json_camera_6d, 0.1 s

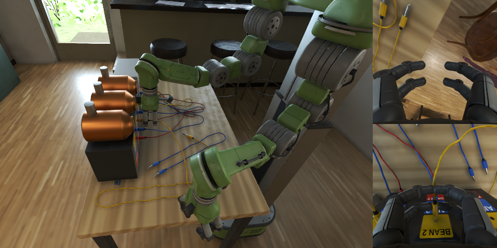R -154 -8 823, -10 75 65, 12 66 -74, 0, tips 19 -7 130, 18 4 130, -18 11 129, -18 -11 129. L 34 281 553, -6 75 66, 60 56 -58, 34, tips 18 25 131, 18 -25 131, -18 -25 130, -18 25 131. Base. Camera 672, 6 -75 -66
{"right": {"position": [-0.154, -0.008, 0.823], "rotation": [0.989, -0.005, 0.151, 0.117, 0.659, -0.743], "gripper": 0.000, "thumb": [0.019, -0.007, 0.130], "index": [0.018, 0.004, 0.130], "middle": [-0.018, 0.011, 0.129], "ring": [-0.018, -0.011, 0.129]}, "left": {"position": [0.034, 0.281, 0.553], "rotation": [0.801, -0.357, 0.481, 0.596, 0.558, -0.578], "gripper": 0.034, "thumb": [0.018, 0.025, 0.131], "index": [0.018, -0.025, 0.131], "middle": [-0.018, -0.025, 0.130], "ring": [-0.018, 0.025, 0.131]}, "base": [0.000, 0.000, 0.000]}

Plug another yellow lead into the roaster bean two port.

{"right": {"position": [-0.160, -0.008, 0.822], "rotation": [0.987, 0.008, 0.163, 0.117, 0.660, -0.742], "gripper": 0.001, "thumb": [0.019, 0.013, 0.114], "index": [0.018, -0.026, 0.102], "middle": [-0.018, -0.019, 0.106], "ring": [-0.018, 0.019, 0.105]}, "left": {"position": [0.034, 0.281, 0.553], "rotation": [0.801, -0.357, 0.481, 0.595, 0.558, -0.578], "gripper": 0.033, "thumb": [0.018, 0.024, 0.131], "index": [0.018, -0.026, 0.131], "middle": [-0.018, -0.025, 0.130], "ring": [-0.018, 0.024, 0.131]}, "base": [0.000, 0.000, 0.000]}
